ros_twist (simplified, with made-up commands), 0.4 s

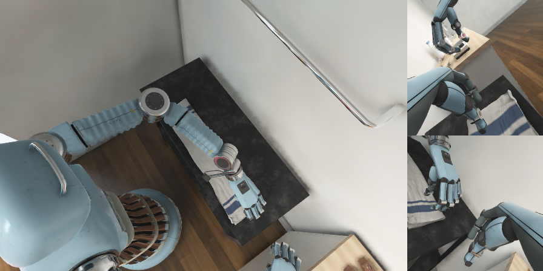R 454 -413 153, 0 0 -100, 87 48 0, 32, tips 16 65 127, 25 113 127, 7 114 127, -11 114 122, -28 116 107. L 496 -219 74, 0 1 -100, -2 100 1, 42, tips 16 -60 127, 25 -118 127, 7 -118 127, -11 -119 122, -27 -121 106. Camera 328 -191 1015, 20 29 -94, 83 -55 0

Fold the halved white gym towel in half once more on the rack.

right_twist: {linear: {x: 0.000, y: 0.000, z: 0.000}, angular: {x: 0.00, y: 0.00, z: 0.00}}
right_gripper: {position: 0.032}
right_thumb: {thumb_x: 0.000, thumb_y: 0.000, thumb_z: 0.000}
right_index: {index_x: 0.000, index_y: 0.000, index_z: 0.000}
right_middle: {middle_x: 0.000, middle_y: 0.000, middle_z: 0.000}
right_ring: {ring_x: 0.000, ring_y: 0.000, ring_z: 0.000}
right_little: {little_x: 0.000, little_y: 0.000, little_z: 0.000}
left_twist: {linear: {x: 0.001, y: -0.026, z: -0.007}, angular: {x: 0.01, y: 0.01, z: -0.02}}
left_gripper: {position: 0.041}
left_thumb: {thumb_x: 0.000, thumb_y: 0.000, thumb_z: 0.000}
left_index: {index_x: 0.000, index_y: 0.000, index_z: 0.000}
left_middle: {middle_x: 0.000, middle_y: 0.000, middle_z: 0.000}
left_ring: {ring_x: 0.000, ring_y: 0.000, ring_z: 0.000}
left_little: {little_x: 0.000, little_y: 0.000, little_z: 0.000}
